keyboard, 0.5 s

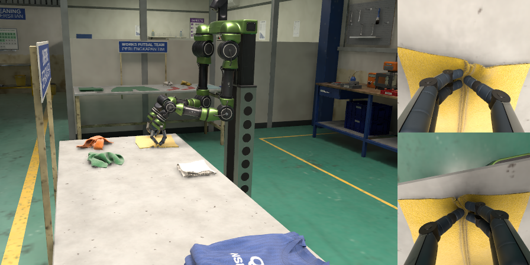R -296 619 2499, 0 100 0, 97 0 24, 0, tips 0 -7 144, 12 10 146, -12 9 146. L -240 619 2273, 0 100 0, -97 0 -24, 0, tips 0 8 144, 12 -9 146, -12 -8 146. Base. Camera 1441, 0 23 97, 100 -1 0

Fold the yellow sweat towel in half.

R> r65 w1 L> d4 r67
